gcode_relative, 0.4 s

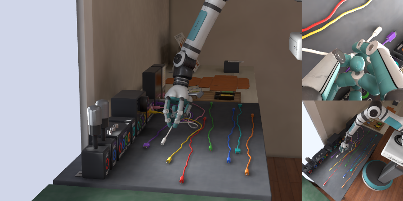R 601 287 51, 9 46 -88, 99 7 14, 15, tips 0 14 125, 12 -5 147, 7 12 147, 15 -11 103, 22 8 80. Base. Camera 360 1984 519, 19 -96 -21, -98 -19 0

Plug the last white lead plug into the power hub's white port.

G91 G1 X-3.0 Y-15.7 Z-23.2 A-1.3 B0.1 C1.1 S24.8
M100 (thumb) 0.0 -0.7 -2.1
